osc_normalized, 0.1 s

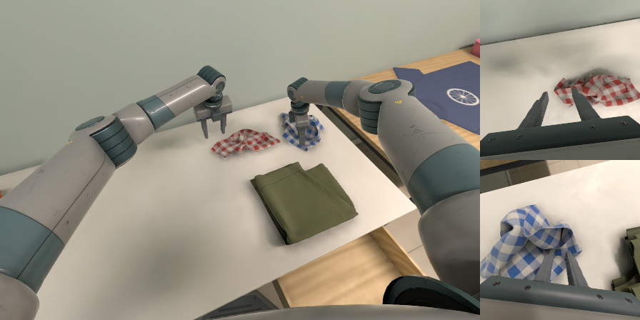R 752 -378 821, -4 -24 -97, -98 18 0, 28. L 763 4 906, 16 4 -99, 25 -97 0, 60. Base. Head -8 52. Camera 133 -12 1527, 61 -9 -79, -14 -99 0

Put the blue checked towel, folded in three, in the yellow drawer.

[0.000, 0.000, 0.000, 0.000, 0.000, 0.000, 0.56, 0.000, 0.000, 0.000, 0.000, 0.000, 0.000, 0.07, 0.000, 0.000, 0.000, 0.000, 0.000]
